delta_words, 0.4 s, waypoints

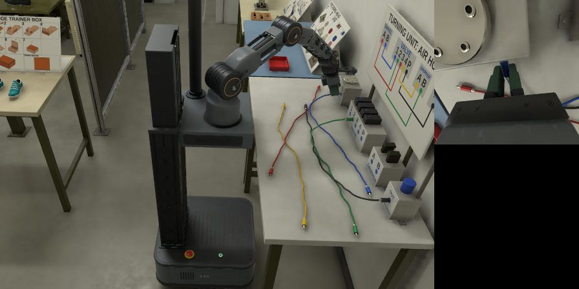R 590 932 1559, 36 93 -1, -1 -1 -100, 13. Base. Camera 1843, 2 63 77, 100 -3 0

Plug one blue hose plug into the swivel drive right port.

R right 5 up 1 tipaway 0 close 13 B500500500
